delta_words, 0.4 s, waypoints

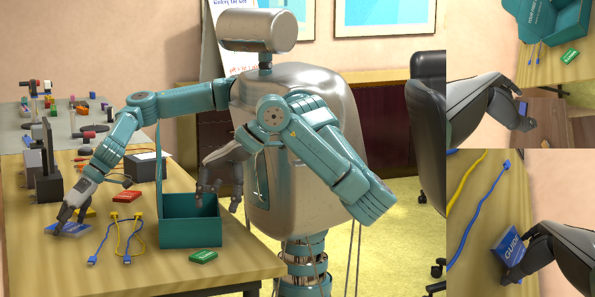R -424 618 1789, -38 90 19, -44 0 -90, 59, tips 15 -4 125, 15 96 126, 6 44 74. L -23 437 1381, -16 94 -30, 89 0 -46, 41, tips 15 -9 125, 16 -85 126, 6 -44 74. Base. Camera 1416, 0 23 97, 100 2 0

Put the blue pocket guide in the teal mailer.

R left 2 down 5 tipaway 0 close 11t500509501i500490501m500500497 L right 0 open 1t500500500i500500500m500500500 B500500500
